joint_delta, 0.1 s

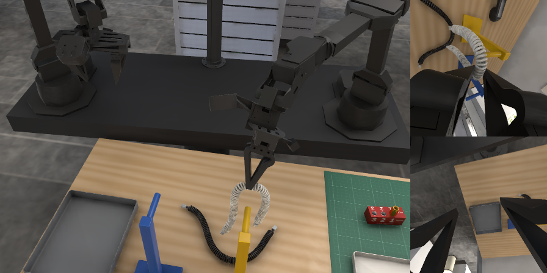R joints 48 2 82 -1 98 47, 306 -204 290, 0 -2 -100, -1 100 -2, 66. L joints 39 19 74 -11 52 -54, 524 136 244, 54 -24 -80, 82 -5 57, 14. Camera 941 108 740, -72 -9 -68, -12 99 0

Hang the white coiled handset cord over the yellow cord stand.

L486532456511509479490
